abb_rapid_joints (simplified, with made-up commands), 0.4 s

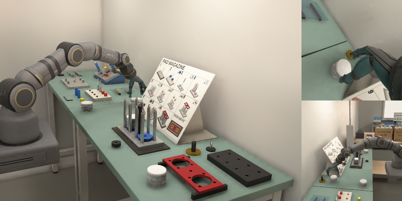R joints -25 56 3 51 -16 37 21, 644 283 917, 0 0 -100, 97 26 0, 69, tips 12 -2 104, 20 80 106, 6 80 105. Torso joints 526. Base. Camera 8 -1090 1340, 44 85 -29, 89 -46 3
MoveAbsJ [-25.0,56.0,3.5,51.4,-16.2,37.0,20.8], v10, fine, tool0;
g_MoveTo 69.2;
Set_thumb [12.2,-1.9,104.4];
Set_index [19.7,79.8,105.6];
Set_middle [5.6,80.0,105.3];
Set_torso [525.5];
Set_base [0.0,0.0,0.0];

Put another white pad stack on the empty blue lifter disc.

MoveAbsJ [-25.1,57.7,3.0,53.3,-16.5,33.5,21.3], v80, fine, tool0;
g_MoveTo 69.6;
Set_thumb [12.3,-1.9,104.4];
Set_middle [5.6,79.4,105.3];
